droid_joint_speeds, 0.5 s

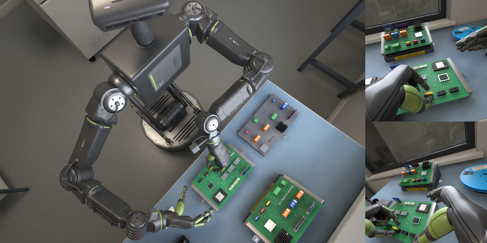R joints 27 69 -20 98 115 -49 22, 498 -282 104, -2 85 -53, 100 3 1, 96, tips 15 -12 123, 21 106 124, 4 106 125, -13 107 122, -28 104 102. L joints 82 6 -87 102 -140 79 -67, 467 -153 53, 6 -45 -89, -100 -10 -2, 6, tips 15 -32 125, 15 -62 125, 7 -44 72, -10 -41 64, -22 -40 57. Torso joints 335. Base. Camera 433 -226 842, -23 17 -96, 74 67 -6

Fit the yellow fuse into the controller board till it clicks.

[0.00, 0.00, 0.00, 0.00, 0.00, 0.00, 0.00, 0.00, 0.000, 0.000, 0.000, 0.000, 0.000, 0.000, 0.000, 0.000, 0.000, 0.000, 0.000, 0.000, 0.000, 0.000, 0.000, 0.00, 0.00, 0.01, -0.01, 0.02, 0.01, 0.00, 1.00, 0.000, -0.012, 0.000, 0.001, 0.011, 0.001, 0.000, -0.001, 0.003, 0.000, 0.001, 0.002, 0.001, 0.000, 0.003, 0.000, 0.000, 0.000, 0.000]
